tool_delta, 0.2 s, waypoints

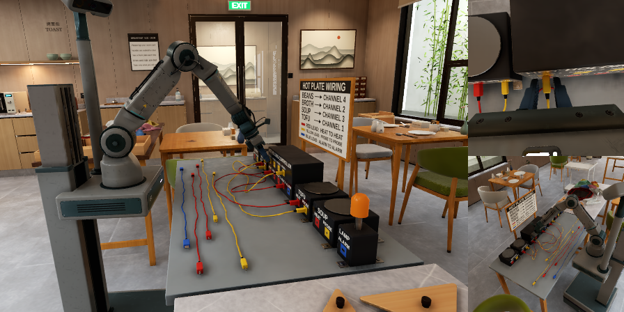R 135 342 1306, 49 87 7, 16 -1 -99, 24. Base. Camera 441, -1 24 97, 100 3 0

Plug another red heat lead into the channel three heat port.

R500500496 B500500500
